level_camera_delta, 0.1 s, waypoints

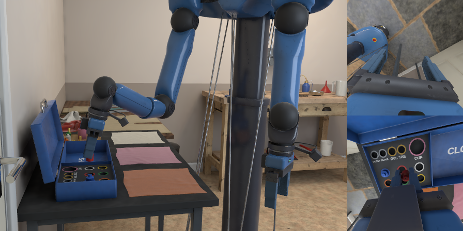R -272 341 1135, -24 97 -5, -23 -1 97, 23. L 292 384 915, 0 100 0, -56 0 -83, 94. Base. Camera 455, 1 18 98, 100 -3 0

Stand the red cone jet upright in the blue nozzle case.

R501527484500499500495 L500499500500499500500 B500500500
